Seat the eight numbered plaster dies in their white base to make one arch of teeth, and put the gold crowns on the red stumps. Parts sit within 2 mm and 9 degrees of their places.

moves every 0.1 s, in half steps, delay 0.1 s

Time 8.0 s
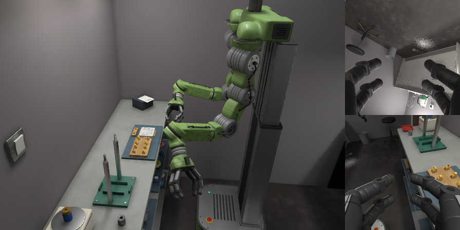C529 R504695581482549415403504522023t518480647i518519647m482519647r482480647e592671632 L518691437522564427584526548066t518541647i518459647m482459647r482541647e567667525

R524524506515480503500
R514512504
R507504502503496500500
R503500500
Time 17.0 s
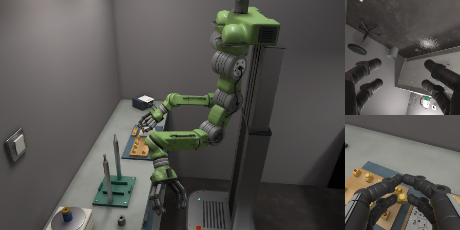C529 R457709590423558475469500595000t518494646i518507646m482514646r482484647e582670618 L501691419523564427583526550066t518541647i518459647m482459647r482541647e548667508

R494504542501548502500i500496499
R495508531501536502500
R497512521501526502500
R499518511500514500500
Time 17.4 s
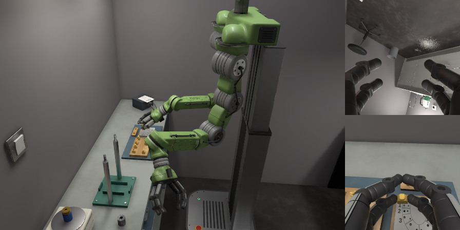C529 R455710599418558502503500600000t518494646i518507646m482514646r482484647e581670619 L501691419523564427583526550066t518541647i518459647m482459647r482541647e548667508

R502524506500506500500
R503524503
R501520502
R501514502
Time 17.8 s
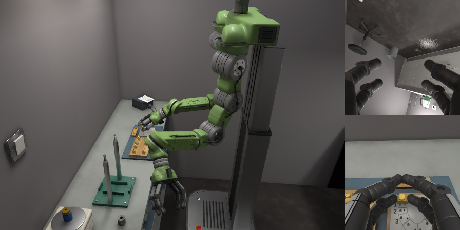C529 R455715601419557508509499600000t518494646i518507646m482514646r482484647e579671619 L501691419523564427583526550066t518541647i518459647m482459647r482541647e548667508

R503510500
R503504500
hold
hold
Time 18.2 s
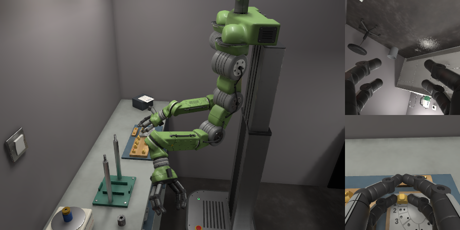C529 R455717600419557508509499600000t518494646i518507646m482514646r482484647e579671619 L501691419523564427583526550066t518541647i518459647m482459647r482541647e548667508

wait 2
R503500503497498500500
R503502503496496498500
R503502503
R501502502497498500500
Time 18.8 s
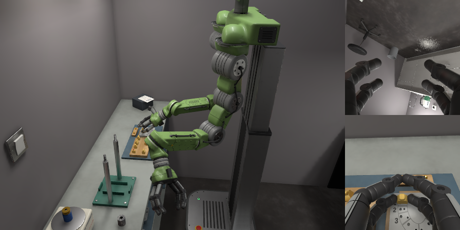C529 R455717601419558506508501600000t518494646i518507646m482514646r482484647e579671619 L501691419523564427583526550066t518541647i518459647m482459647r482541647e548667508

R501504502
R501506502
R503506500
R503506500
